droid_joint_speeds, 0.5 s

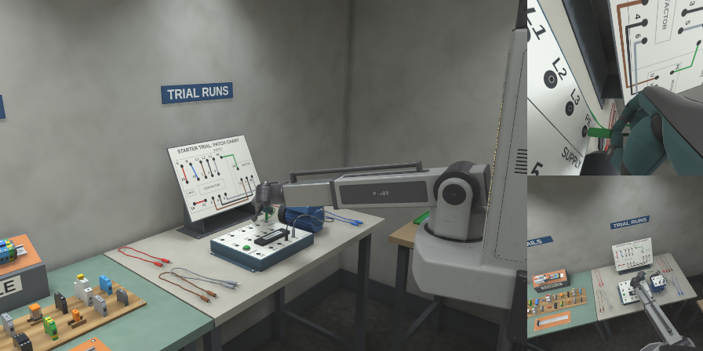R joints 8 78 162 -65 -55 34, 738 -265 83, -19 -69 -70, 89 -42 17, 0, tips 16 41 102, 20 52 102, 7 32 70, -8 29 64, -17 31 57. Torso joints 704. Base. Camera 69 1204 667, 41 -88 -26, -91 -42 -1

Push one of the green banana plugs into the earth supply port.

[0.00, -0.03, 0.007, -0.02, 0.01, 0.04, 1.00, 0.002, 0.016, -0.012, 0.004, -0.012, -0.012, 0.000, 0.000, 0.000, 0.000, 0.000, 0.000, 0.000, 0.000, 0.000, -0.001, 0.000, 0.000, 0.000]
